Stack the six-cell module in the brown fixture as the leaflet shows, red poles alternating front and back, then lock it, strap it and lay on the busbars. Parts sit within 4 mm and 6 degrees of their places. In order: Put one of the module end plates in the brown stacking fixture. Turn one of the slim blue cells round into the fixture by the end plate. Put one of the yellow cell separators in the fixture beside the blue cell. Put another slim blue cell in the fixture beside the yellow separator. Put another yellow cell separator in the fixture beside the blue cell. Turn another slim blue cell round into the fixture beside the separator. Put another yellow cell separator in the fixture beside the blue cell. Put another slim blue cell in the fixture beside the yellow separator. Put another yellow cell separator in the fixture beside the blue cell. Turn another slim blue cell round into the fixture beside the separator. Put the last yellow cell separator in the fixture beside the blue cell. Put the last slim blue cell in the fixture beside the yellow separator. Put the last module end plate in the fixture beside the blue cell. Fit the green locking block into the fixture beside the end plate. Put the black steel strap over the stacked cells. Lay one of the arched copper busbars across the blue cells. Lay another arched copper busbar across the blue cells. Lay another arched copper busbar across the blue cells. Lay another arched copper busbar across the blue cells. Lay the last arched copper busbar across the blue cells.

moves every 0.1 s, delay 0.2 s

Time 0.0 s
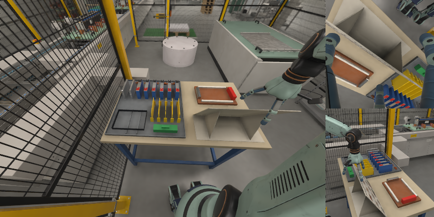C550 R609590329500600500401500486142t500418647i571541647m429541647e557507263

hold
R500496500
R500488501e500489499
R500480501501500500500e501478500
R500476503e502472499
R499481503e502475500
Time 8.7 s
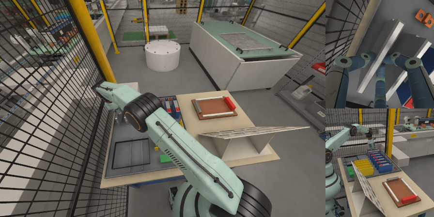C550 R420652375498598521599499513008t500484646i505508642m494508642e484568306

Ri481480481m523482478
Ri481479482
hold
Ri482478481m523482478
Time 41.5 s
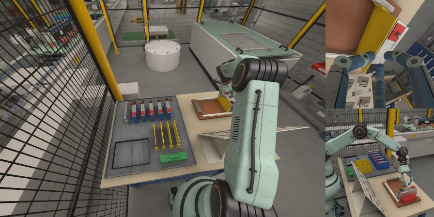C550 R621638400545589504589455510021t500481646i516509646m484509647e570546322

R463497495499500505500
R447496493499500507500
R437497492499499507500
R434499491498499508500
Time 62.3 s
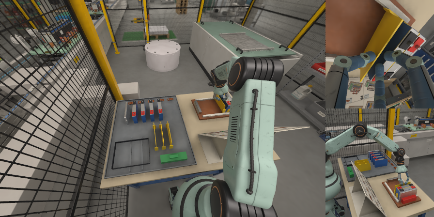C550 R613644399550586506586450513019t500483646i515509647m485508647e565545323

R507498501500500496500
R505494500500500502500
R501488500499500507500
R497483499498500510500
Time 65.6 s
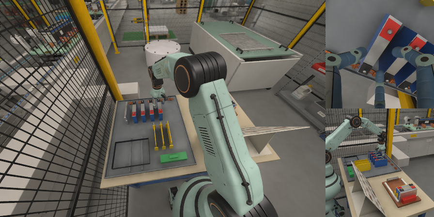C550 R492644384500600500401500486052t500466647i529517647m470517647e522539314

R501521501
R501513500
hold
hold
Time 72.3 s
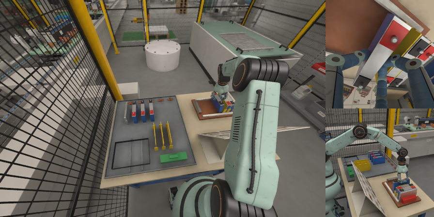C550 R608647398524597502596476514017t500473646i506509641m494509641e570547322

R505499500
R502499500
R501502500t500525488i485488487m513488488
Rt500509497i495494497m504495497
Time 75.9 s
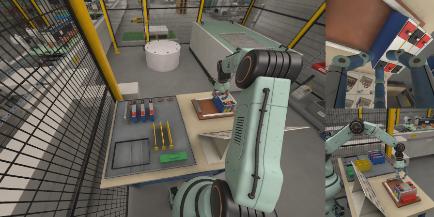C550 R599636391526596503595474514026t500480647i518510647m481511647e564535314

R445499463499500505500t500501500i499500500m500499500
R444501462499500506500t500503499i496497498m505497498
R444501462498500506500t500505498i493496497m508495497
R445501463498500506500t500498501i501500501m500500501
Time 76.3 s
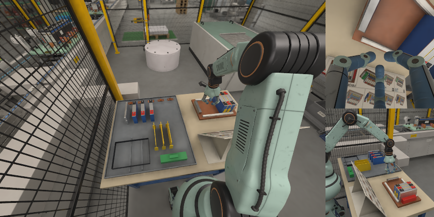C550 R575635375519598503597480514020t500483646i515509646m483509646e555523303

R444502463499501506500i503502502
R445502463499501506500
R445502462498500506500
R444502462498500506500
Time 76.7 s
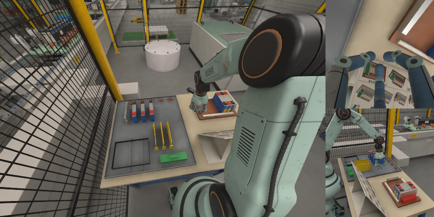C550 R551636359512599502598488514021t500481647i515509646m484509646e547516293

R444504463499500506500
R445506464499500506500
R450510466499500505500
R454512469499500505500
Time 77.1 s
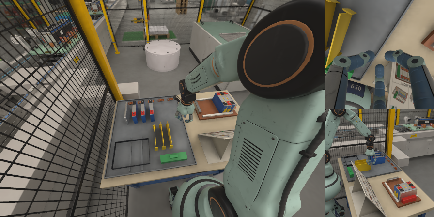C550 R527637343505600501599495514022t500481647i516509646m484509647e540512284

R466511477499500504500
R479507486499500503500
R490504494
hold
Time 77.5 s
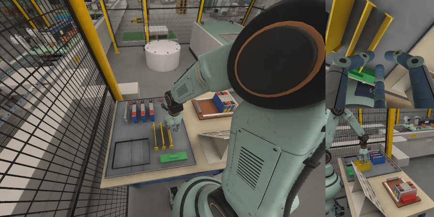C550 R512642333500600500599500514022t500481647i516509646m484509647e536512283

hold
hold
R499508500500501500500
R498517499499501499500
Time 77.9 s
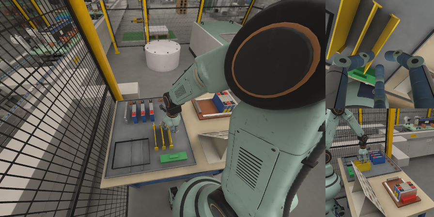C550 R511642333500600500599500514022t500481647i516509646m484509647e535512283

R499520499
R499519500
R500511500
R500504500
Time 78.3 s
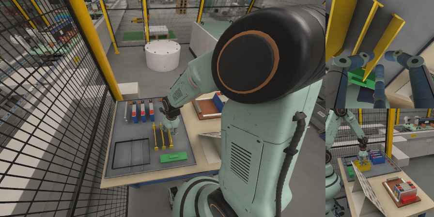C550 R511650332500600499599500514022t500481647i516509646m484509647e532516288

hold
Rt500506500i496498500m504498500
hold
Rt500506500i496497500m504498500
Rt500506500i496497500m505497500
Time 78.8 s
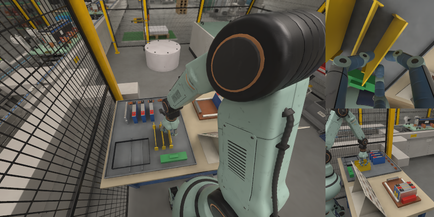C550 R511651332500600499599500514019t500483647i515509647m485509647e532516289

Rt500506500i496497500
Rt500506500i495498500m505497500
Rt500501500i499500500m505497500
Rt500500499m506496499
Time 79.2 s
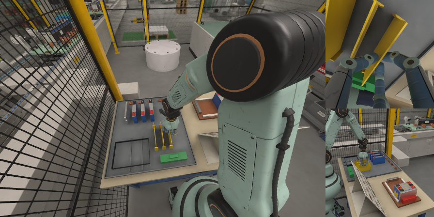C550 R511651332500600499599500514008t500490647i511506647m489506647e532516289

Rm506496499
Rt500515492i484490490m515491489
Rt500527484i472483478m526484477
Rt500534476i465479467m532480465
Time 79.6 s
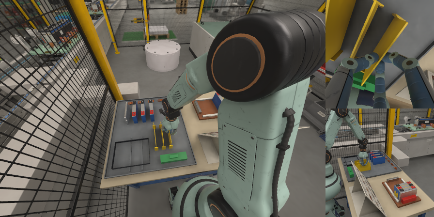C550 R511651332500600499599500514005t500489647i510506647m493505648e532516289

Rt500532477i468480469m531479467
Rt500530478i468479468
Rm532479467
hold
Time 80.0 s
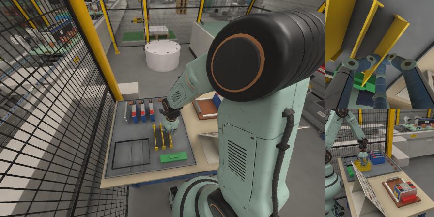C550 R511651332500600499599500514000t500493646i506505645m496505646e532516289

hold
R500491500
R502480501
R509469506500500499500
R518463513500500498500
R532465525500500497500
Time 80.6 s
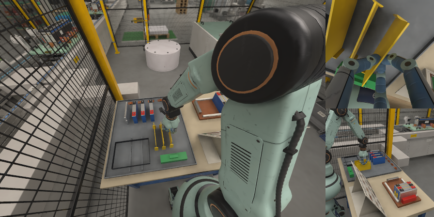C550 R512645333501600499599500514000t500493646i506505645m496505646e535513284

R545474534499500496500
R553486540499500495500
R555496542499500494500
R556501543500499494500
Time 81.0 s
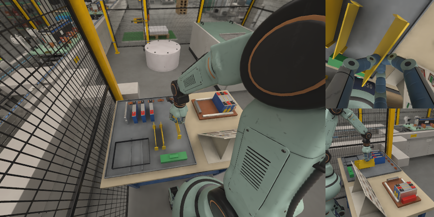C550 R527632344505600499599496514000t500493646i506505645m496505646e542512284

R557501543500499494500
R557501542500500494500
R557501543500500494500
R557502543500499494500
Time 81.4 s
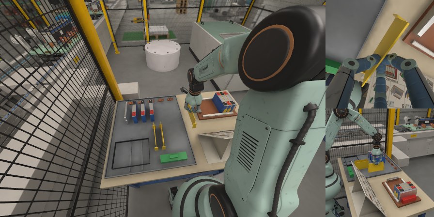C550 R552631362512599498598488514000t500493646i506505645m496505646e548518296

R556502542500499494500
R556505542500500494500
R556509542500500494500
R552516539500499494500
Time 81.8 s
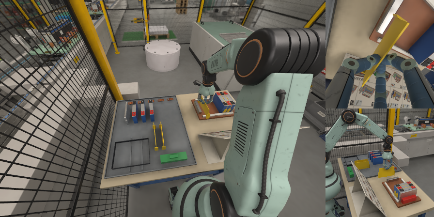C550 R576631380519598496597481515000t500493646i506505645m496505646e556528309

R546521535501499495500
R533519525501500496500
R520513515
R509508508
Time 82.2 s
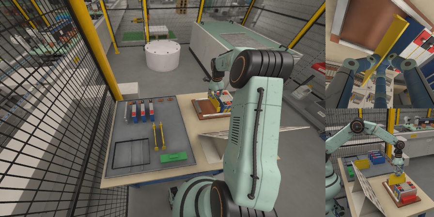C550 R598638395526597496596475515000t500493646i506505645m496505646e564543321

hold
hold
R500500500
hold
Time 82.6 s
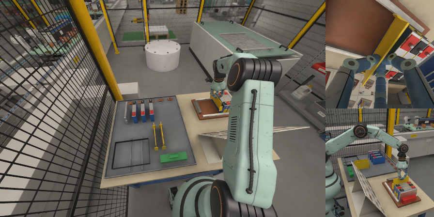C550 R601640398527596496595474515000t500493646i506505645m496505646e566546323

R500503499
R500505499499500501500
R500507500
R500508500
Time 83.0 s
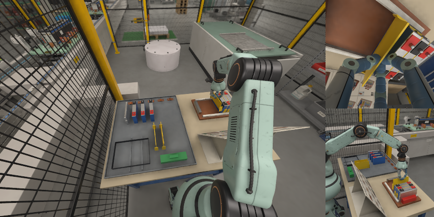C550 R601641398527596496595474515000t500493646i506505645m496505646e566546323

R500508501
R499507502
R499506501
R501505500502500500500
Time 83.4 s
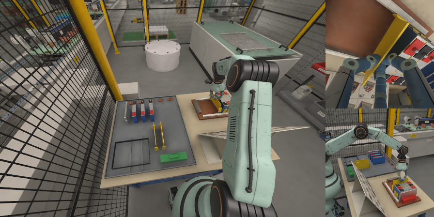C550 R601645399526596495596475515000t500493646i506505645m496505646e566548325

R503505497504500500500
R504503495505500501500
R506502496504500501500
R507501498503500500500
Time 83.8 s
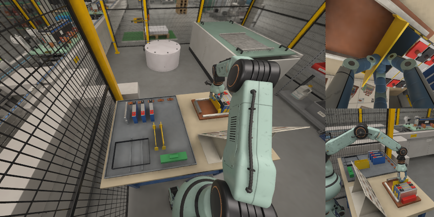C550 R602647398526596499596474514000t500493646i506505645m496505646e566548324

R505501500
R503501501
R502502501
R501502500t500523485i474483478m525483477
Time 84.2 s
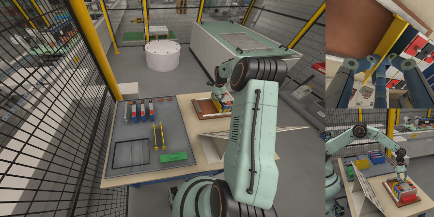C550 R604647397526597503596474513000t500493646i506505645m496505646e568546322

R500502500t500508496i490494494m510494494
Rt500499500i501500500m499500500
Rt500497500i503501500m498501500
Rt500495500i504502500m496502500
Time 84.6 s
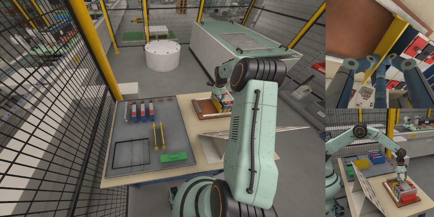C550 R605648398526597503596474513001t500491647i506506646m495506646e568546323

Rt500492499i506502500m492503500
Rt500491499m491503500
Rt500495500i505501501m494501500
Rt500499501
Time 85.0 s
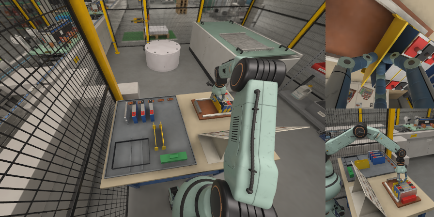C550 R605648398526597502596474513012t500485646i511508645m490508646e568546323

hold
Rt500501500
hold
hold
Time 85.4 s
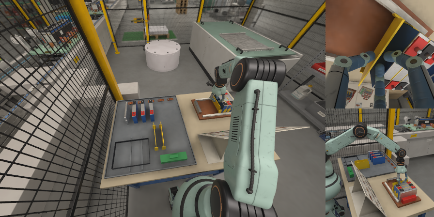C550 R605648398526597503596474513018t500482647i514509646m486509646e568546323

R499497499500500494500
R498493499501500487500
R498491500502500484500
R500493500503499484500
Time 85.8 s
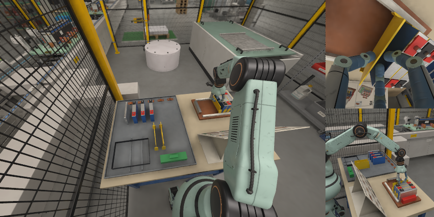C550 R605647397535594503593465513018t500483646i514509646m486509646e565545322

R503494501503499486500
R505495502502500488500
R508498501501500492500
R508499501500500496500
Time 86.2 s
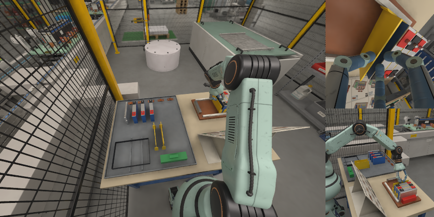C550 R606644398553584507584446512018t500483646i515509646m486509646e560543322

R505494500499500502500
R500488500499500507500
R496483500499500511500
R493483499498500512500t500494500i506503500m494503500
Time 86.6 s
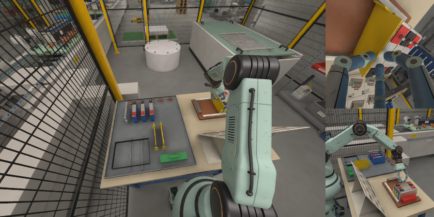C550 R608641398552585506584448513018t500483646i515509646m486509646e561542321

R487488499498500509500t500483500i515508500m485508500
R479495498499500505500i514508500
R462497495499501504500
R446496493499501505500
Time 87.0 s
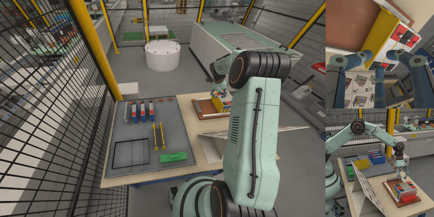C550 R603636398541591505590459514036t500473647i522513646m478513646e562540319

R437496492500500506500
R432499491499500507500
R431500491499500508500
R431501491499500508500
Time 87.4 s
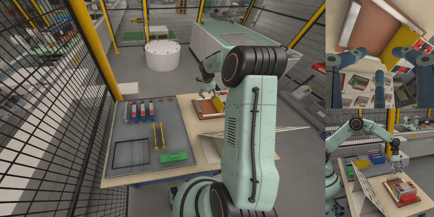C550 R576635394533594504593467513052t500466646i529517646m471517646e552534316

R432502491499500507500
R431502491498500507500
R431502491498501508500
R431502492499501508500
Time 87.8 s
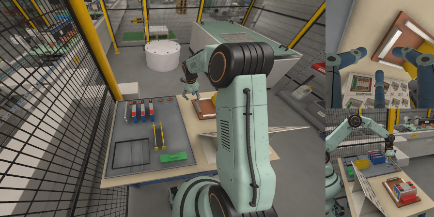C550 R546635390523597503596476514052t500466646i529517646m471517646e541533313

R431502492499500508500
R431502491499500508500
R431504491499500507500
R433506492499500507500
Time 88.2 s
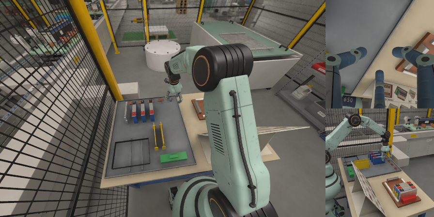C550 R515636387513599501598487514052t500466646i529517646m471517646e530534312

R436510492499500507500
R443512493499500507500
R457511495499500505500
R473508497500500504500
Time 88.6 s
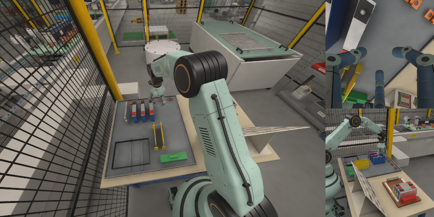C550 R488640383504600500599496514052t500466646i529517646m471517646e519539313

R488504499
hold
hold
hold
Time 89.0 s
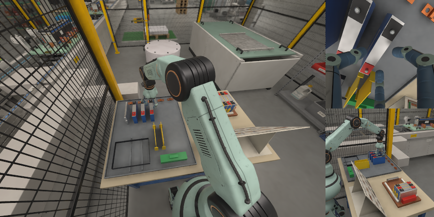C550 R480642382501600500599499514052t500466646i529517646m471517646e516542313

R502510500
R503519501
R502523501
R500521500
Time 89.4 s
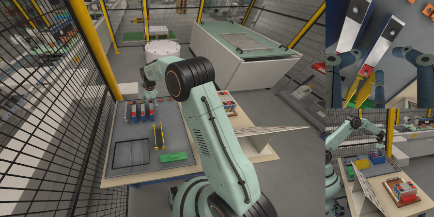C550 R481646383501600500599500514052t500466646i529517646m471517646e516543315

R500513499
R500504500
hold
Rt500506500i495497500m505498500
